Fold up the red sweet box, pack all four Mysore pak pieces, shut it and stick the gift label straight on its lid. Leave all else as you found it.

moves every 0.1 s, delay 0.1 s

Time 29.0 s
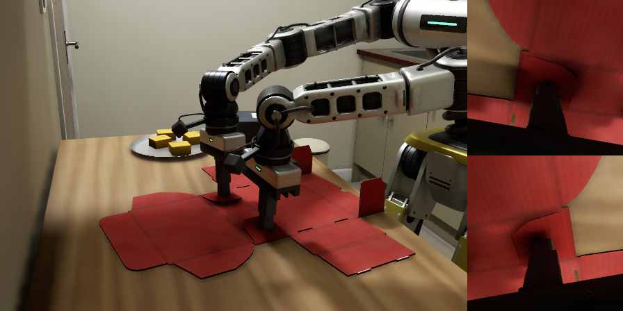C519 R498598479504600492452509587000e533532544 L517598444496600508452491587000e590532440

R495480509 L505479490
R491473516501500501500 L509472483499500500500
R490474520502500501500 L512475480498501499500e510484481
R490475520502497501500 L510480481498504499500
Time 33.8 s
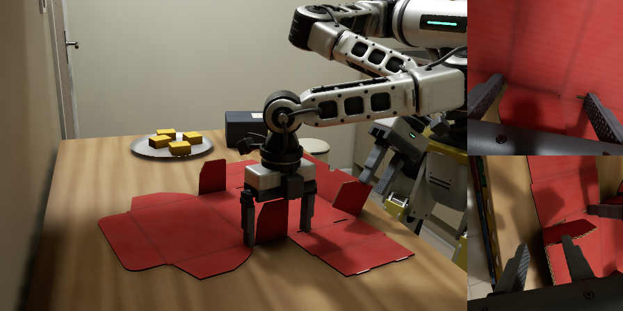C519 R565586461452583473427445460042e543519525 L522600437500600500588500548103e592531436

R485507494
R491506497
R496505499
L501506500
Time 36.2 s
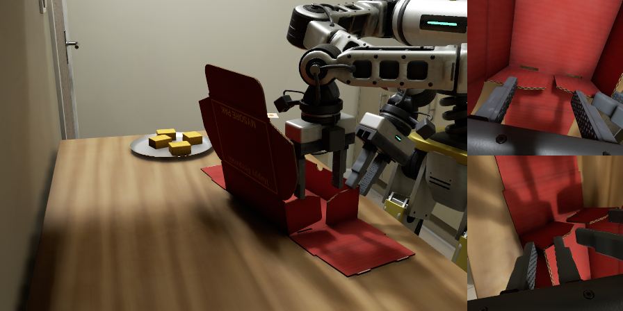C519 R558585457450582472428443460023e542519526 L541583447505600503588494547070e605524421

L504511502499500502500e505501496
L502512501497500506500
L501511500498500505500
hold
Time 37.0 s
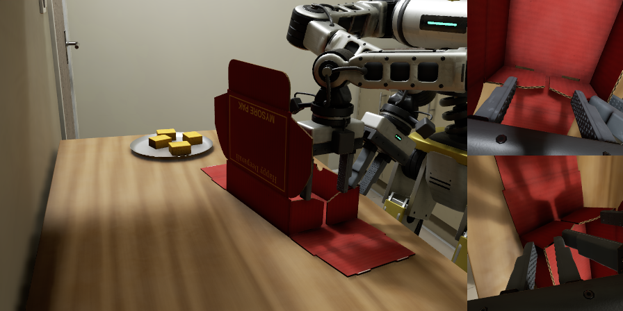C519 R558584458450583473426444463030e542519526 L542584448498600499588502547070e608524418

R494482536498517493500
R484487541498518493500
R478491541498518492500
R472494540498519491500
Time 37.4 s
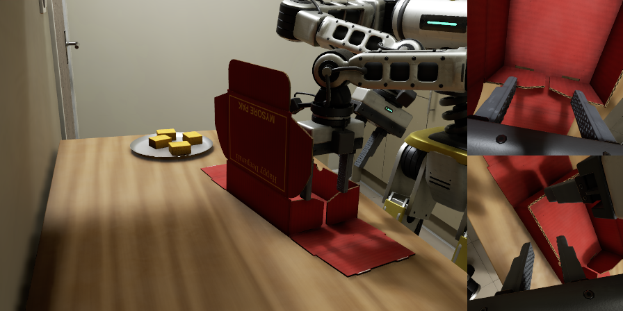C519 R556576472453587483414451485030e536515535 L542584448498600499588502547070e608523418

R468496540498519491500
R466497540498519492500e483499548
R466498540498519492470e487498548
R466500538498519492500
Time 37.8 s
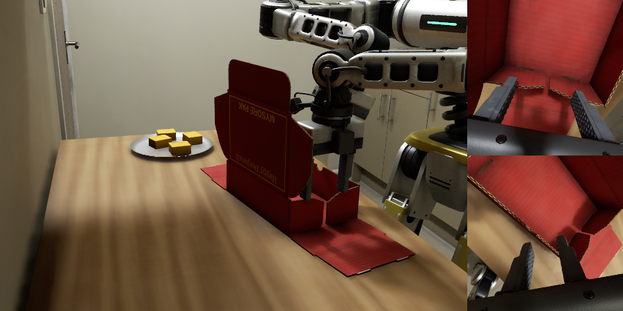C519 R543573489461592491408462511030e527516554 L542584448498600499588502547070e608523418

R465503538498519492500
R465506538498519492500
R465506538498519492500
R465507538498519492500
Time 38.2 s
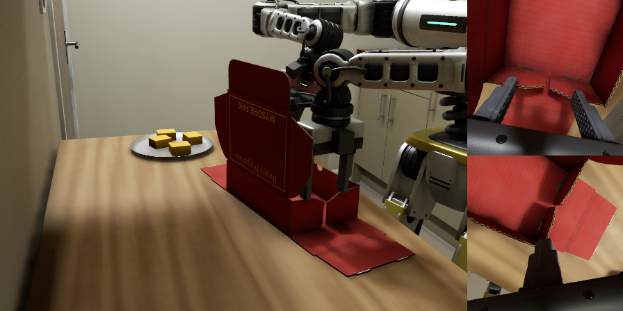C519 R529574505471596498411474538000e524517575 L542584448498600499588502547070e608523418

R466507537498519492500
R466511536498520492500e507502534
R467516535498520491500
R469523532498520491500
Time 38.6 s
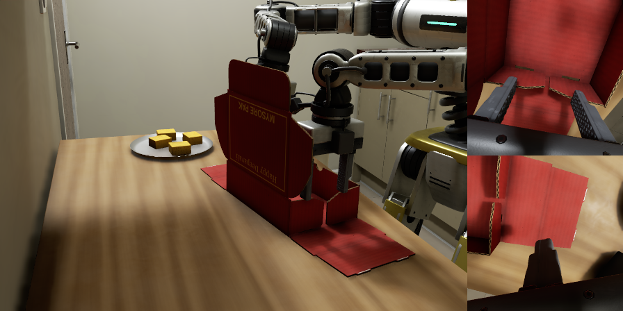C519 R514577521483598501423486562000e526519592 L542584448498600499588502547070e608523418

R471530529498520492500
R473535525498519492500
R476536521497517493500
R486524512498511496500
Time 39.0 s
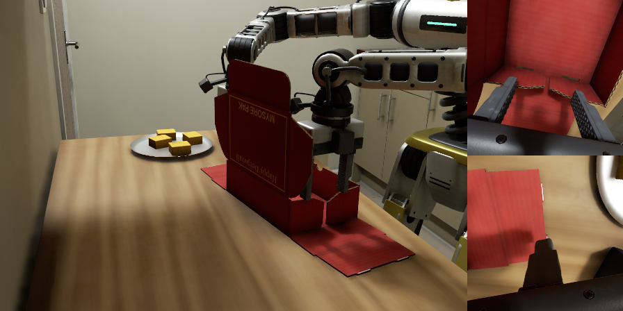C519 R502589534496600501443497582000e529524600 L542584448498600499588502547070e608524418

hold
hold
hold
R499501499
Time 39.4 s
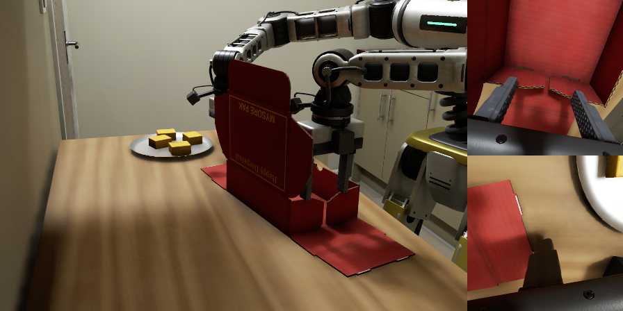C519 R498595537500600500452500587000e529526600 L542584448498600499588502547070e608524418

hold
R500506499
R501516497
R503518494
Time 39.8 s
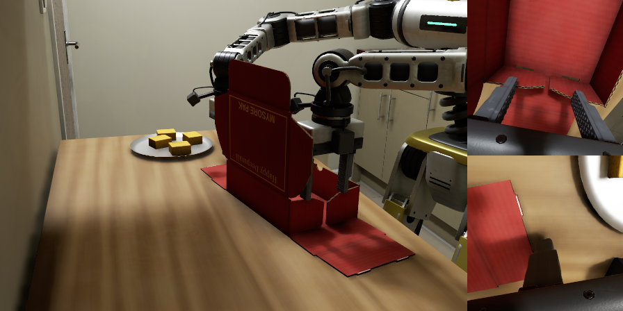C519 R498597536499600500451500587000e529526600 L542584448498600499588502547070e608524418

R504509490
R504502490
hold
R501496496e498495497
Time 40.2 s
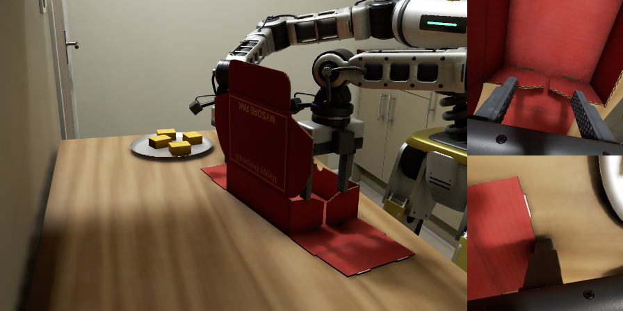C519 R500600534499600500452499587000e529529597 L542584448498600499588502547070e608524418

R501489496
R502480494
R504472492499500499500
R505468488
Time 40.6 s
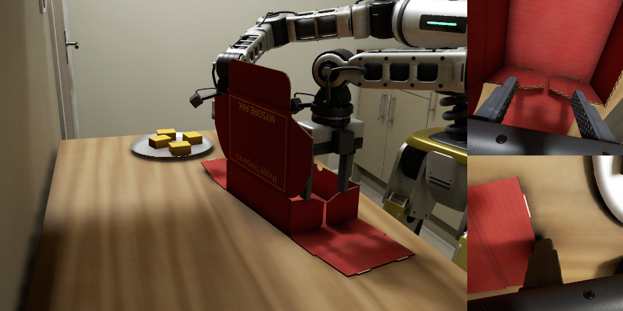C519 R500594533499600501452499588000e528526598 L542584448498600499588502547070e608523418

R507467485
R509468482
R510470480
R505478489498500499500
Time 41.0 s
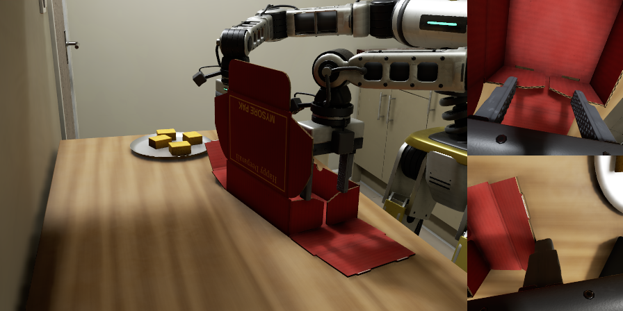C519 R503581528500600500452499588000e527522596 L542584448498600499588502547070e608523418

R496492506494500497500
R487512522491500495500
R484531527490500494500e511510527
R488532521492500496500
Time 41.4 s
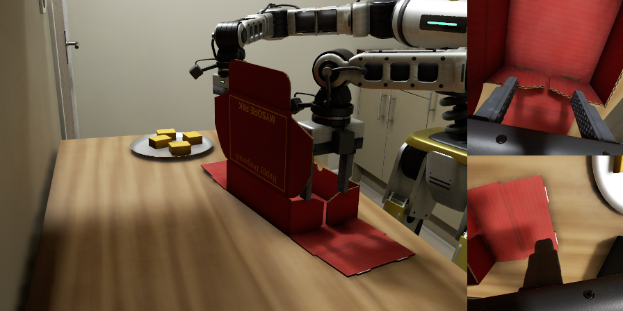C519 R501581532505600491452510587000e528521600 L542584448498600499588502547070e608523418

R494518511
hold
R499500499
hold
hold
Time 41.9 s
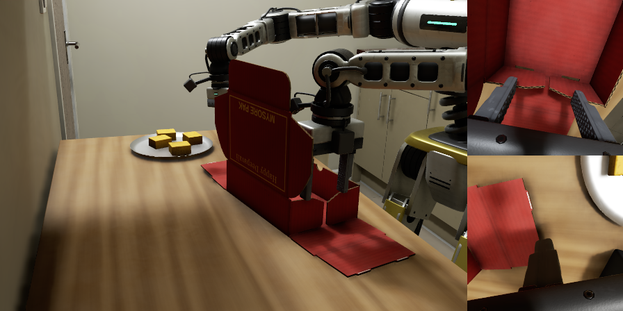C519 R499587536507599486452515586000e531524605 L542584448498600499588502547070e608523418

hold
R499501499
R499501498
R499501499500500499500
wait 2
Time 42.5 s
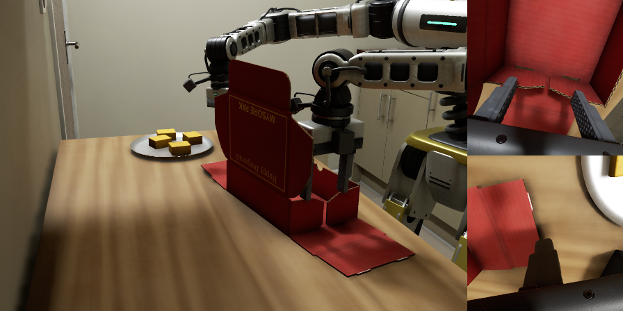C519 R499587536508599486452516587000e531524605 L542584448498600499588502547070e608523418

R499513500504500502500
R499526501508500504500
R499532502509500505500
R499529501509500505500
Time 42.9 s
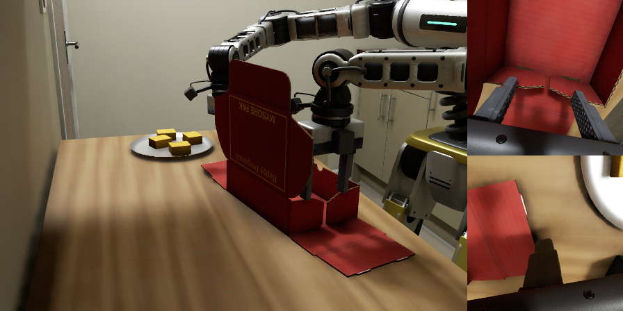C519 R498594536504600493452508587000e530526602 L542584448498600499588502547070e608523418

R502518494506500503500
R506506487
R505493489498500499500
R502484494494500497500
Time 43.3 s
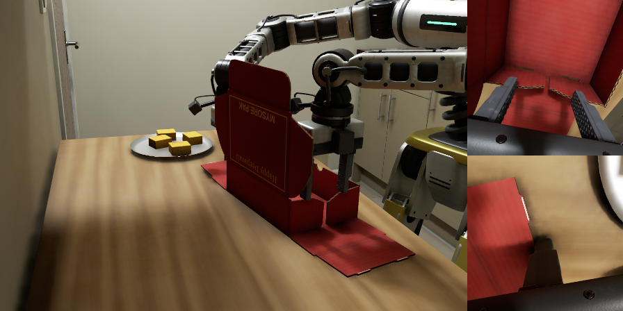C519 R500600534500600500452500588000e529529597 L542584448498600499588502547070e608523418

R502481494487499494500
R502484493482499491500
R503485492478500488500
R504485491474500486500e509502519
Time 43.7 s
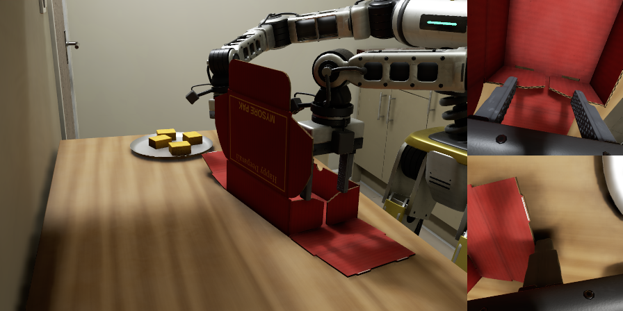C519 R501593532510598481453522585000e530528603 L542584448498600499588502547070e608523418

R505485489472500485500
R505485488473500485510
R506487487476500487507
R506489487479500489517
